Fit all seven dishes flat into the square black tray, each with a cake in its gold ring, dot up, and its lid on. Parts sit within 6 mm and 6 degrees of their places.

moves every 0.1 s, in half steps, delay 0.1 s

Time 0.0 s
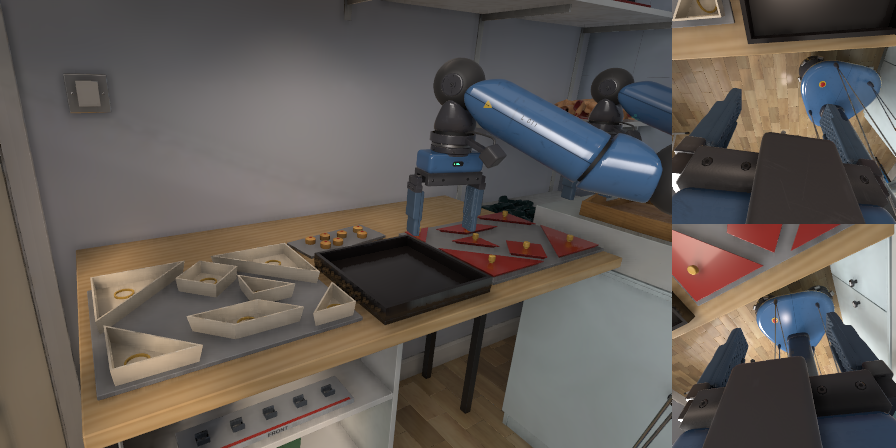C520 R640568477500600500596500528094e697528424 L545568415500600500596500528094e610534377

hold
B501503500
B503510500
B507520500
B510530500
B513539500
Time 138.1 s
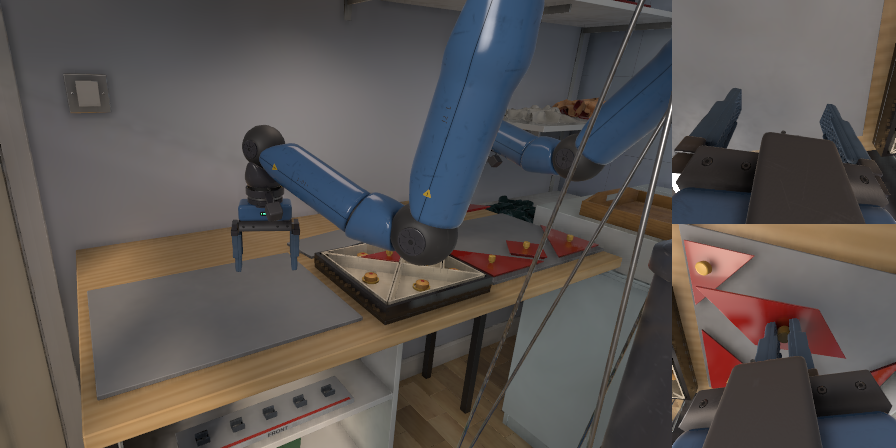C520 R585592534500600500561500579014e624543465 L468597435500600500599500513094e532561394

R398498422
R398500422
R398500422
R398500422
R398498422
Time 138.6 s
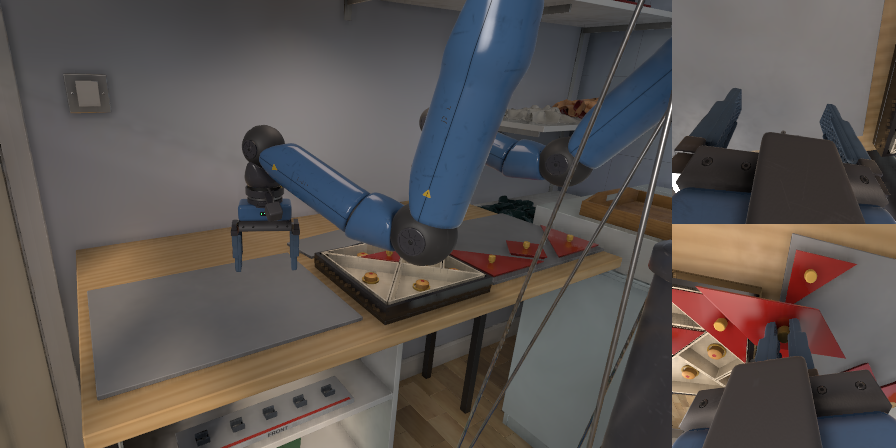C520 R557592512500600500561500579014e613544456 L468597435500600500599500513094e532561394

R398498422
R398500422
R400502423
R407506430
R419510438
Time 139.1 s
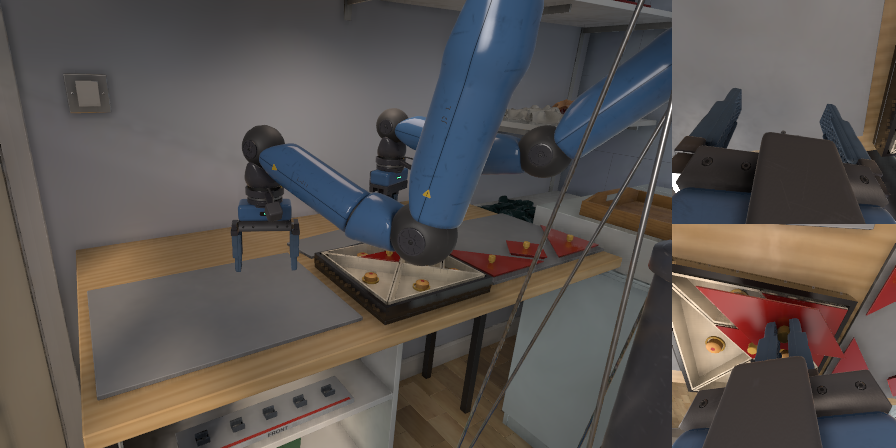C520 R529592491500600500561500579014e598538449 L468597435500600500599500513094e532561394

R442514454
R465518473
R485524490
R497526498
R502522501
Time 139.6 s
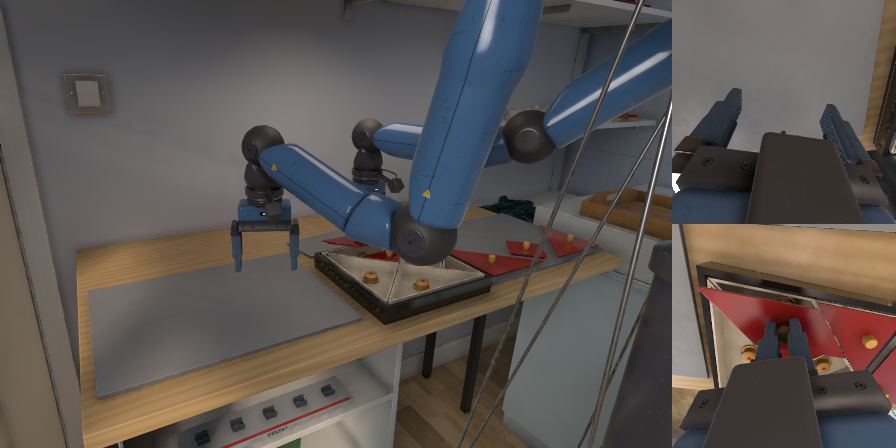C520 R518597482500600500561500579014e589531446 L468597435500600500599500513094e532561394

R502516501
R500508500
hold
hold
hold
hold
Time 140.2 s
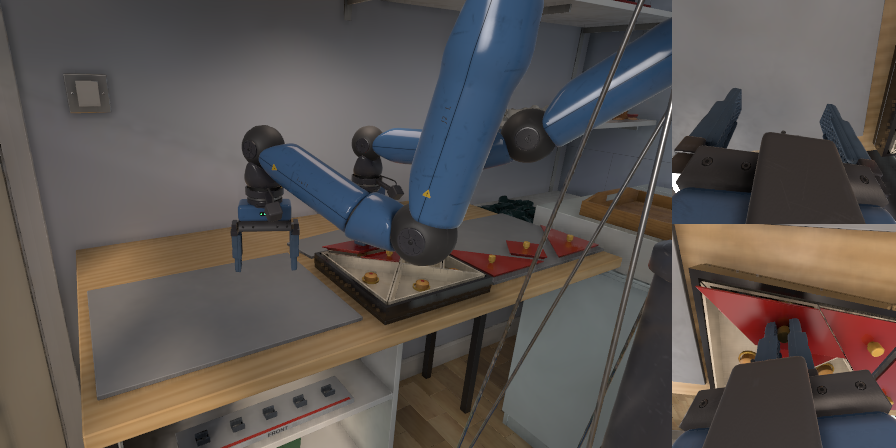C520 R518601482500600500561500579014e588531446 L468597435500600500599500513094e532561394

hold
hold
R502500501
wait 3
R501504498
R501508498498502499500
R501510498
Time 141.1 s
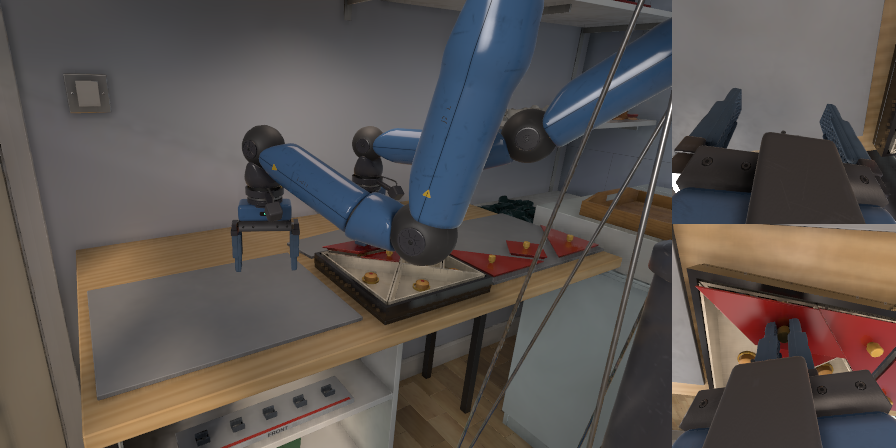C520 R518601482500600500561500579014e589531447 L468597435500600500599500513094e532561394

R500510500
hold
R500502500502500501512
hold
hold
